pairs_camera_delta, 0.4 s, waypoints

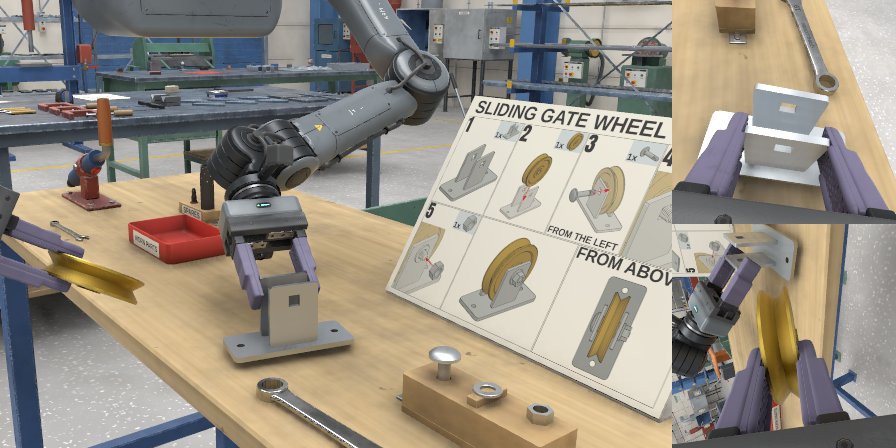R -270 41 730, 63 36 69, -32 93 -19, 24. L -59 76 846, 31 76 -57, -92 9 -37, 56. Base. Camera 355, 1 -97 -25

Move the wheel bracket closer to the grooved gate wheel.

R: position x=+0 y=-3 z=-2 rotation rx=+0.6 ry=+0.2 rz=-0.7 grip=-24 | L: position x=-13 y=-15 z=-8 rotation rx=-1.5 ry=+13.8 rz=+3.3 grip=-10 | base forward=+0 left=+0 turn_left=+0.0
